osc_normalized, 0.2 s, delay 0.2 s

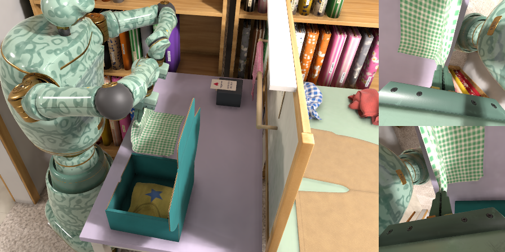R 335 -45 154, -21 -3 -98, 98 2 -21, 2. L 330 148 154, -21 -2 -98, -98 -2 21, 3. Base. Camera 675 -936 944, -12 74 -66, 99 17 0

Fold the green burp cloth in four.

[-0.041, 0.003, -0.003, 0.003, 0.023, 0.004, 0.93, -0.048, -0.001, -0.002, 0.002, 0.019, 0.004, 0.92, 0.000, 0.000, 0.000]
